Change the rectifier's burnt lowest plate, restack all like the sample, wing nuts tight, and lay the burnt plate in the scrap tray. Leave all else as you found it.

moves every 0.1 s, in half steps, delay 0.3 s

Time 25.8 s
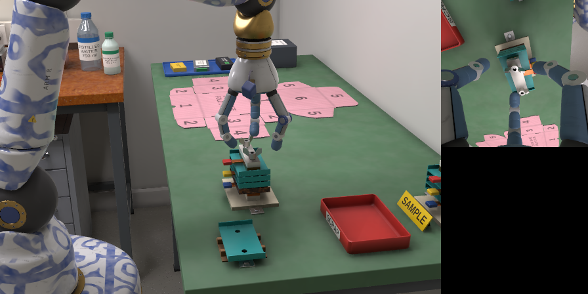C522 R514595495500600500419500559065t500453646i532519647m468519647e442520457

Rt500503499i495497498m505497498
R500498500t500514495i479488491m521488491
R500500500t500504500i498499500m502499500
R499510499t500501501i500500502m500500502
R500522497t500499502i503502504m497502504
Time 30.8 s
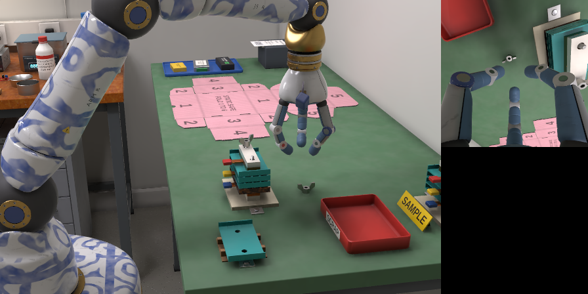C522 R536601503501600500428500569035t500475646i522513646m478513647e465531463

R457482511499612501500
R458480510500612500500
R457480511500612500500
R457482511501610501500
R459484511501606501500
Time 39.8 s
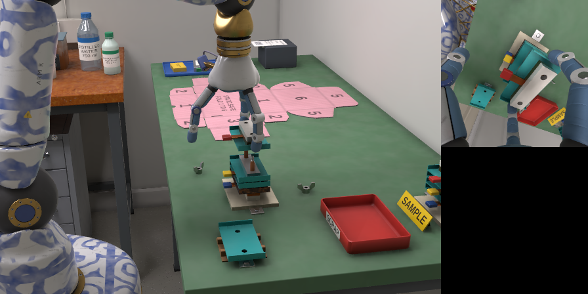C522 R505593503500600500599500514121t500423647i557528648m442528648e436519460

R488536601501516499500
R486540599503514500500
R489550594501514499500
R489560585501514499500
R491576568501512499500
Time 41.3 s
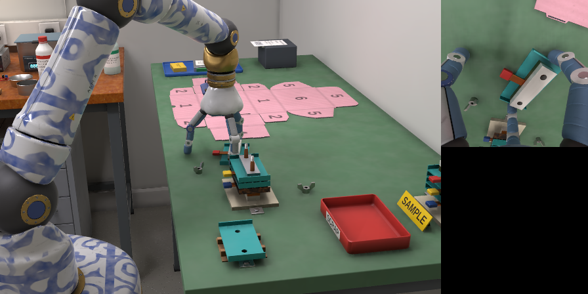C522 R500623548500600500599500490120t500423647i557528648m442528648e455533486

hold
Ri509505500m493504500
R500502500i510505498m492504499
Ri510504498m495503500
Ri510504497m498501500
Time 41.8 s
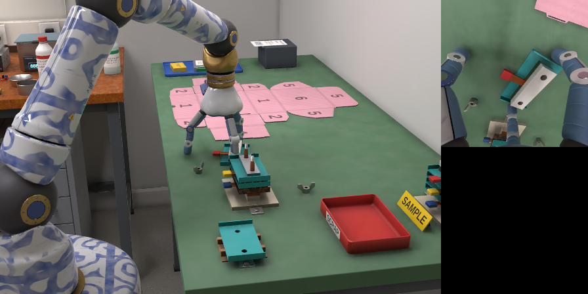C522 R500623548501600500599499490129t500423647i563532648m437531648e455532486

Ri505503498m501499500
Ri498499501
Ri494498502
hold
Ri495500501m501502500
Ri495501500
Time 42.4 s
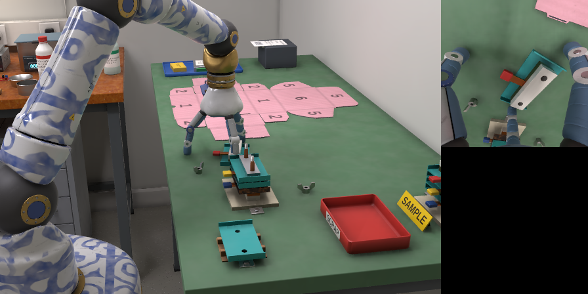C522 R500624548500600500599500490141t500423646i574537646m432533648e455533486

Ri494501500
R500496500i495501500
R500476500
R500452497i501501500m500501500
R501422487i503501499m500502499
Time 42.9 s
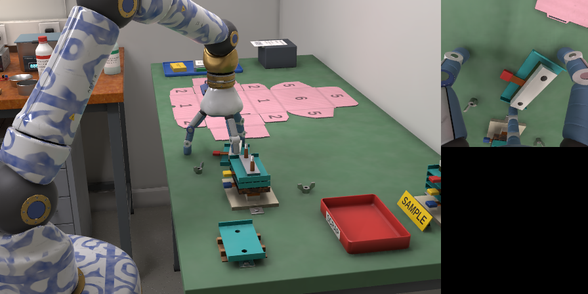C522 R500624548500600500599500490135t500423647i565536647m433535648e455533486

R502404474500496500500m500502499
R504406449501492501500m500502499
R506420426500488503500
R510442405499486501500m500501500
R509458396499484501500
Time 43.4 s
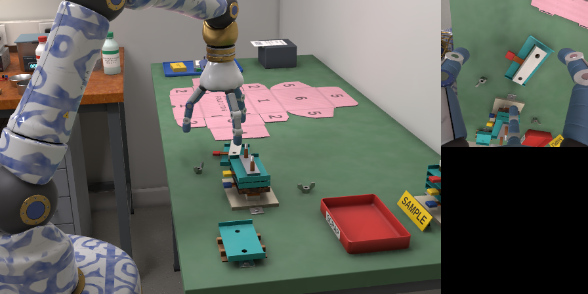C522 R500606545501600500600499492136t500423647i566538647m434537647e451529482

R509468391499484501500
R511476389500484500500
R511500392499484499500
R509528399497484500500
R506566429499488501500
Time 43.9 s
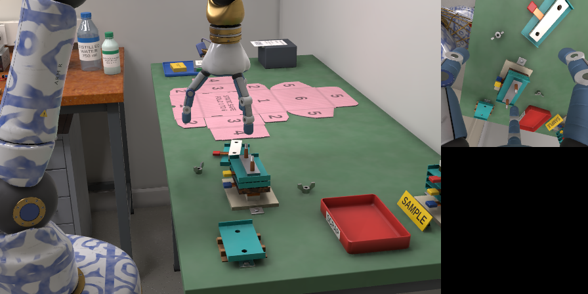C522 R502594519500600501600500505137t500423646i566538647m434538647e442522467

R503590459499494501500
R501586484
R500564494
R499536499
hold
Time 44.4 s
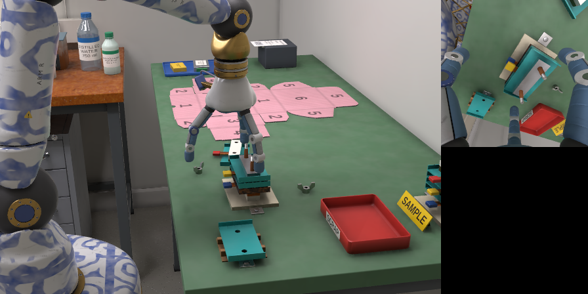C522 R504607501500600500599500515137t500423646i566538647m434538647e437520460

hold
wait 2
Ri492496500m507496500
Ri484491502m515492502
Ri484491502m515492502
Ri483491501m514492501
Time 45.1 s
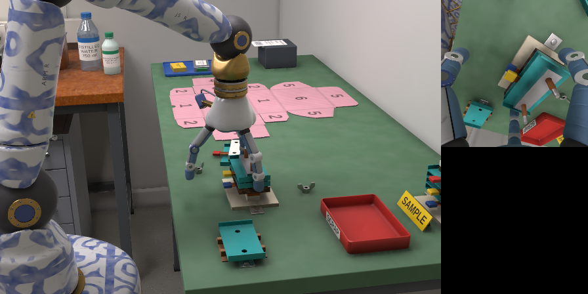C522 R504614501500600500599500515137t500423646i566538647m434538647e439520461

Ri478489501m519490501
Ri476489501m520491501
Rm520493501
Ri477491501
hold
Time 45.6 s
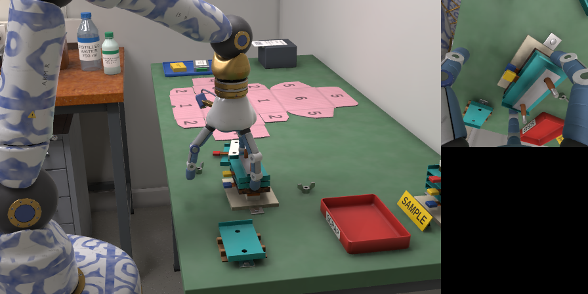C522 R504614501500600500599500515122t500423647i557531647m442531648e439520462

hold
R503496500
R507490501
R507470501
R503448500
R503420503
R507404510
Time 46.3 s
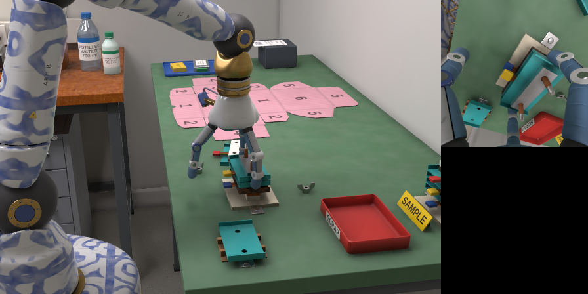C522 R505613501499600500599501515120t500423647i556527648m442529648e440520462

R522416532
R539450558
R551496575
R552532579
R552554579
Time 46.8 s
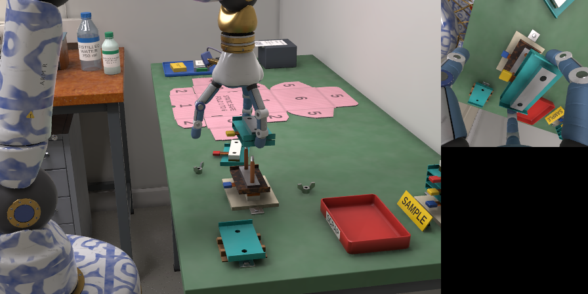C522 R508593505500600500599500515119t500423647i555525649m441528648e438520461

R549562576
R543574565
R536584553
R524584536
R512578519
